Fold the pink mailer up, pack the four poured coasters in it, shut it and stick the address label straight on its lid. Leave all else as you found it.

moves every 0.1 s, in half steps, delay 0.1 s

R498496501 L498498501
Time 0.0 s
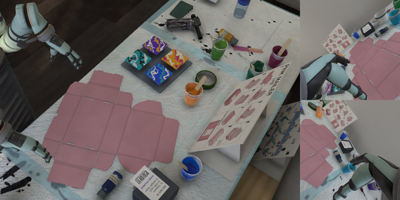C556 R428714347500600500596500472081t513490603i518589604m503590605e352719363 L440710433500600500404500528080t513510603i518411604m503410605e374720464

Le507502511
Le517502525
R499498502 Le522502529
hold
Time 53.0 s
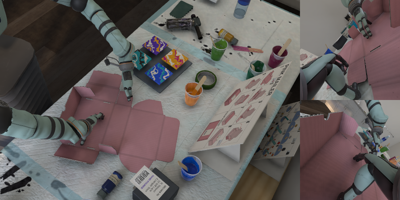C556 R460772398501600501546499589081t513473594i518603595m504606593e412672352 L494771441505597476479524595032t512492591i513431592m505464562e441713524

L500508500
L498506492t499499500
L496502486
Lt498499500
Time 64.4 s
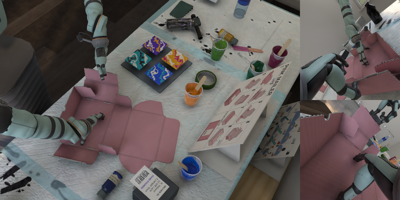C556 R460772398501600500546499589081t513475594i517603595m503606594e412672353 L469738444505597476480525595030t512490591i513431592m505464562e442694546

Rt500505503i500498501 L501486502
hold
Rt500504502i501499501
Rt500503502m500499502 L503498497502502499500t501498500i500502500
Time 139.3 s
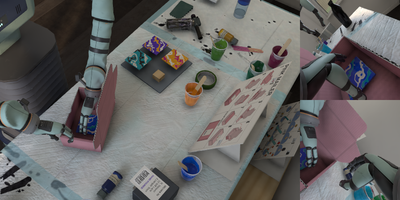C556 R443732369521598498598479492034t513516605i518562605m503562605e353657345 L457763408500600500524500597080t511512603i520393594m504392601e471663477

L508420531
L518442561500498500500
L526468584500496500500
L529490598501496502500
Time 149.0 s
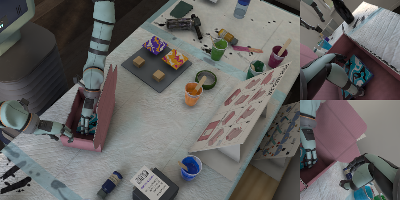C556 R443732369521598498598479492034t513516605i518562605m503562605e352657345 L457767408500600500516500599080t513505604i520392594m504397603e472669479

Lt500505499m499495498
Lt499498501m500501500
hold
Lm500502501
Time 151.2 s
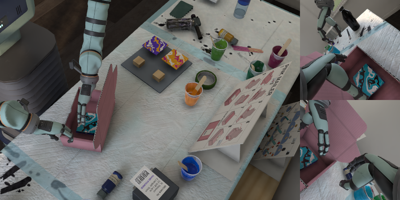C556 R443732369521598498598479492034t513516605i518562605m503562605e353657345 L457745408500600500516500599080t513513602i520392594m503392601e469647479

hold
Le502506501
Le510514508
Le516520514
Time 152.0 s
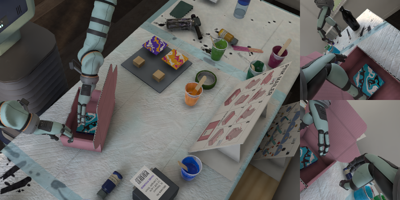C556 R443732369521598498598479492034t513516605i518562605m503562605e353657345 L457745408501600500516500599080t513513602i520392594m503392601e475654485

Le521560534
L501498504
hold
hold
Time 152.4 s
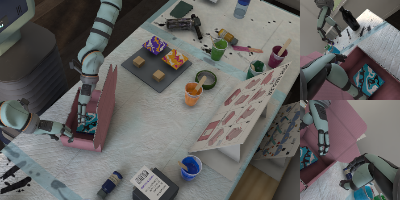C556 R443732369521598498598479492034t513516605i518562605m503562605e352657345 L457745408500600500516500599080t513513602i520392594m503392601e480665492

hold
L512496546
L525496589500498500500
L529496602500496500500
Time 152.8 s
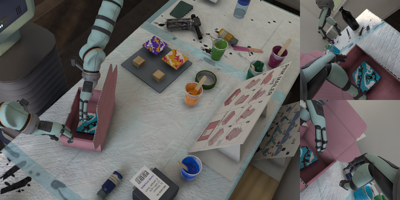C556 R443732369521598499597479492034t513516605i518562605m503562605e353657345 L459745414501600500516500599080t513513602i520392594m503392601e481665496

L529498602500494500500
L529498602
L528498600502496501500
L528498600502496501500
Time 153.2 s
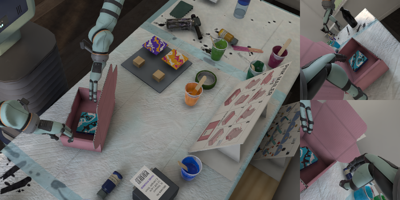C556 R443732370521598498598479492034t513516605i518562605m503562605e352657345 L465745436501600500512500599080t513513602i520392594m503392601e486664518

L528498600500496500500
L532498599500494500500
L540498597502490501500
L550498588502486501500
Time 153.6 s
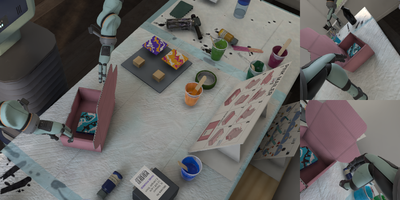C556 R443732369521598498598479492034t513516605i518562605m503562605e352657345 L472745458501600500508500600080t513513602i520392594m503392601e484661539

L562498579500480500500e478466551
L575498565500474500500e484470535
L585498550502470499500e487480522
L590498537502468499500e494500516
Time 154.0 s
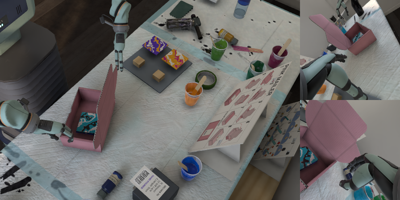C556 R443732370521598498597479492034t513516605i518562605m503562605e353657345 L487745474500600499491501600080t513513602i520392594m503392601e479654552

L594496527502466499500e497506513
L593496525500464500500e502508499
L593496523499464498500
L594496521499466498500
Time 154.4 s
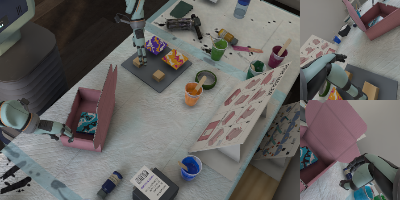C556 R443732370521598498598479492034t513516605i518562605m503562605e353657345 L507745480500600500465500594080t513513602i520392594m503392601e478654554

L594496521499466498500
L594496521501464498500
L592496522501464498500
L592500522499464498500
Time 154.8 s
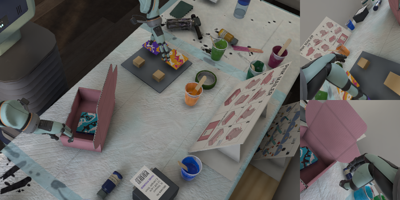C556 R443732370521598498598479492034t513516605i518562605m503562605e352657345 L528745485500600500442500582080t513513602i520392594m503392601e479656551

L586510519499468498500
L562532515499476498500
L535546509499486498500
L513532503
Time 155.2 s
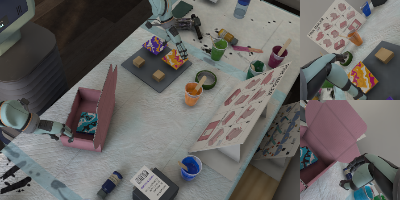C556 R443732370521598498598479492034t513516605i518562605m503562605e352657345 L544750489500600500427500568080t513513602i520392594m503392601e482663546

hold
hold
hold
L498498501
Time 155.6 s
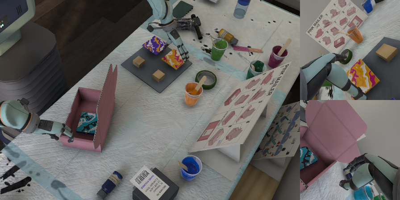C556 R443732370521598498598479492034t513516605i518562605m503562605e352657345 L545753489500600500426500567080t513513602i520392594m503392601e483666544

hold
L498506499
L498522499
L498532499
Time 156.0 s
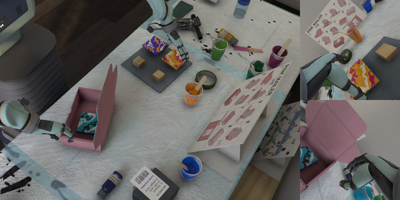C556 R443732370521598498598479492034t513516605i518562605m503562605e352657345 L545755489500600500426500567080t513513602i520392594m503392601e483667544

L498530499
L498526501502498499500
L498524501e502518483
L496518501500500500500e501518489
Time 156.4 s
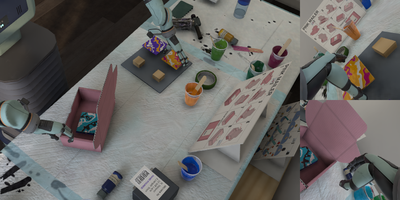C556 R443732370521598498598479492034t513516605i518562605m503562605e352657345 L546762489500600501425500567080t513513602i520392594m503392601e483672541

Le501510496
hold
hold
hold
hold
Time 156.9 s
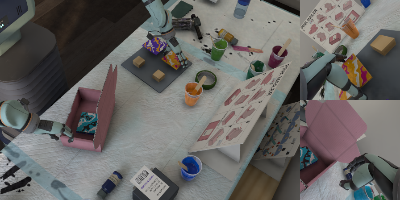C556 R443732370521598498598479492034t513516605i518562605m503562605e352657345 L545764489500600500426500567080t513513602i520392594m503392601e484674540

hold
L497496497
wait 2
L496496501
hold
Lt500501500m500507503
Lt499490502m500511504
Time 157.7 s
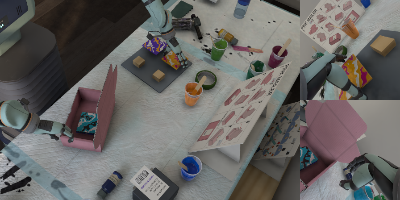C556 R443732370521598498598479492034t513516605i518562605m503562605e352657345 L545764489500600500426500567080t513513602i520392594m503392601e484674540

Lt498484503m500511504
Lt498481503m500507502
Lt498489501m500503500
Lt502499500m500506500
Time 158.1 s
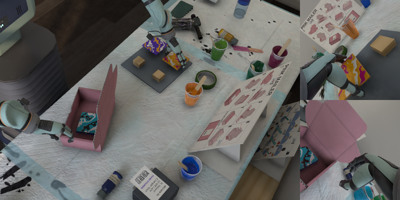C556 R443732370521598498598479492034t513516605i518562605m503562605e352657345 L545764489500600500426500567080t512501605i520392594m503401604e484674540

Lt503506498m500508501
Lt506506499m500511502
Lt506503499m500511502
Lt502499500m501508502
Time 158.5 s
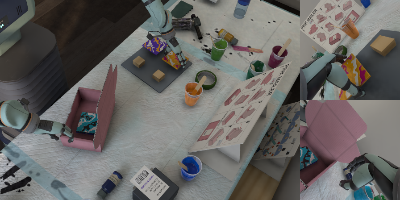C556 R443732370521598498598479492034t513516605i518562605m503562605e352657345 L545764489500600500426500567080t514505604i520392594m503406604e484674540

Lt495496500m501503502
hold
hold
L496480501
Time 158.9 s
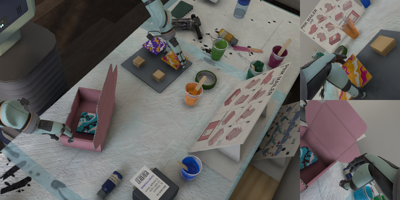C556 R443732370521598498598479492034t513516605i518562605m503562605e352657345 L545764489500600500426500567080t514506603i520392594m504409606e484674540

L496458501
L491430498500502500500
L481412497500506500500
L448428491500516500500
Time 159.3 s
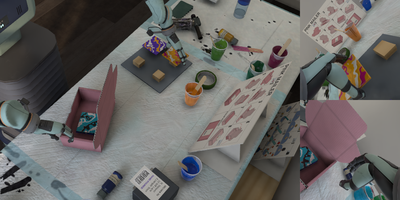C556 R443732370521598498598479492034t513516605i518562605m503562605e352657345 L545756489500600500426500567080t512505603i520392594m504408606e483667542

L415456485500526500500e486448526
L400478480501532502500e487462522
L394492480501536502500e487488530
L392498481501536502500e488500532
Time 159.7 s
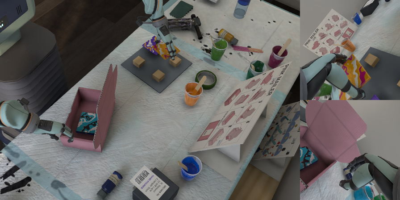C556 R443732370521598498598479492034t513516605i518562605m503562605e352657345 L530745486501600500439500579080t512505603i520392594m504408606e480655548

L391498479501536502500
L389498479499536502500
L389498479499536502500
L389498479501536502500
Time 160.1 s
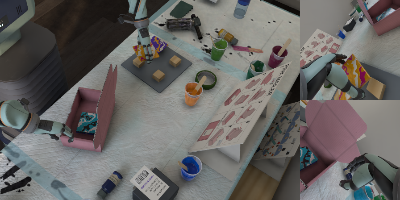C556 R443732370521598498598479492034t513516605i518562605m503562605e353657345 L508745481501600500462500593080t512505603i520392594m504408606e477655555

L391498479501536502500
L394500472501536502500
L397498463501534502500
L408498447501528502500
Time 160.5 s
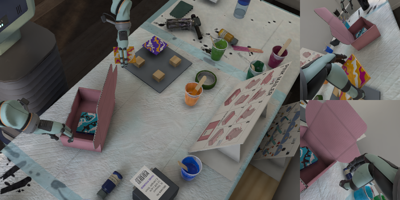C556 R443732370521598498598479492034t513516605i518562605m503562605e353657345 L485745475501600501488500599080t512505603i520392594m504408606e477656556

L420498432499524502500
L438498419499520502500
L454498409500514500500
L466498401500508500500e521518399
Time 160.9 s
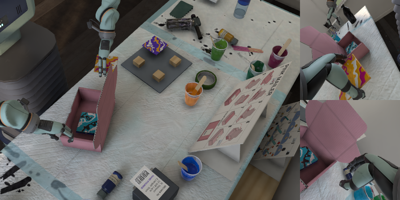C556 R443732370521598498598479492034t513516605i518562605m503562605e353657345 L468745461500600501507499600080t512505603i520392594m504408606e482661544

L474496399498504501500e513514398
L476496401498504501500e505512400
L476496401498504499500e497512400
L478496400498504499500
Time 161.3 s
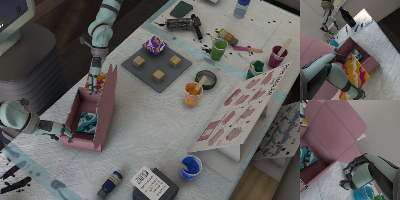C556 R443732369521598498598479492034t513516605i518562605m503562605e353657345 L462745438500600501512499599080t512505603i520392594m504408606e486664521

L478496400498504501500
L480496400498504501500
L482496408498504499500
L487496443
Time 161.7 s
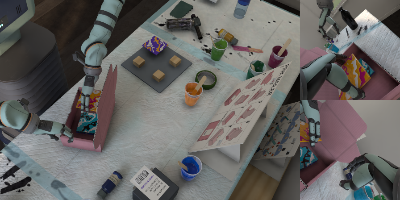C556 R443732369521598498598479492034t513516605i518562605m503562605e353657345 L458746416499600501516499599080t512505603i520392594m504408606e482665499

hold
hold
hold
L501496502
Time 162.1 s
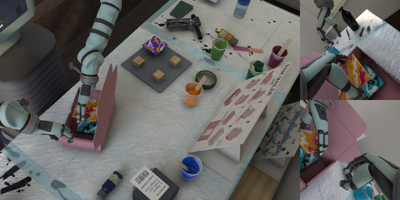C556 R443732369521598498598479492034t513516605i518562605m503562605e353657345 L456746408500600501517499599080t512505603i520392594m504408606e480666493

hold
L498518499500498500500
L497558497500494500500
L498576499500494500500
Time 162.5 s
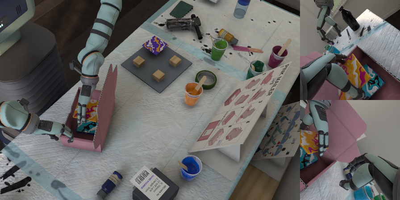C556 R443732369521598498597479492034t513516605i518562605m503562605e352657345 L456747408500600501516499599080t512505603i520392594m504408606e480668492

L499568502
L499550502
L499534502
L499520504
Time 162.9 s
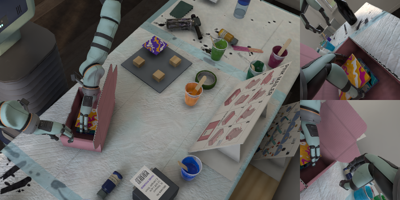C556 R443732369521598498598479492034t513516605i518562605m503562605e353657345 L456762407500600501513499599080t512505603i520392594m504408606e478680490

hold
hold
hold
L499498502
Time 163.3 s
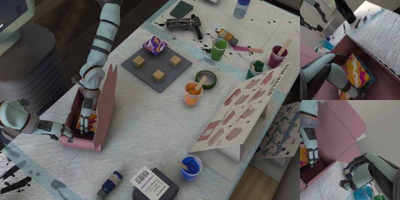C556 R443732369521598498597479492034t513516605i518562605m503562605e352657345 L456765407500600501513499599080t512505603i520392594m504408606e477682490

hold
Lt503510498m500486496
Lt505507499m500482493
Lt505505500m500482492
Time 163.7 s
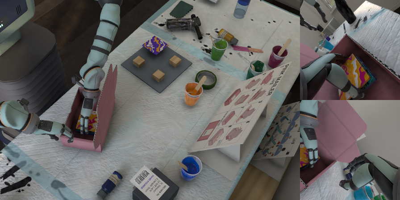C556 R443732369521598498598479492034t513516605i518562605m503562605e353657345 L456765407500600501513499599080t512506603i520392594m504406606e477683490

Lt500504499m500488494
Lt497501501m500498500
Lm499502502
hold
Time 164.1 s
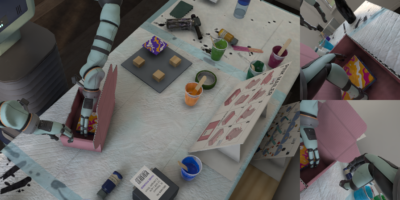C556 R443732369521598498598479492034t513516605i518562605m503562605e353657345 L456765407500600501513499599080t515514602i520392594m504388598e477682490

Lt499498501
Lm500501501
Lm500501500
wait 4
L500498506
hold
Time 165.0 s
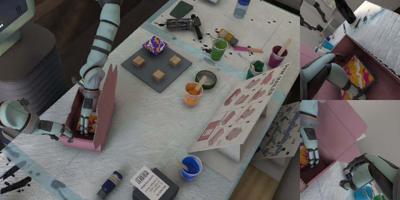C556 R443732369521598498598479492034t513516605i518562605m503562605e353657345 L456765407500600501513499599080t513512603i520392594m503392600e477682490

hold
hold
L499468502e505472497
L499436502
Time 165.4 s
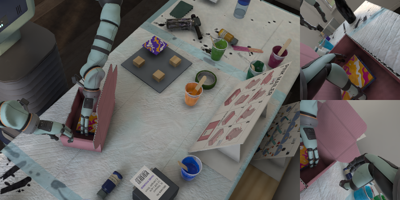C556 R443732369521598498598479492034t513516605i518562605m503562605e353657345 L456765408500600501513499599080t513512603i520392594m503392600e477683490

L501414510
L506406521
L515436556500498500500
L523472589500496500500
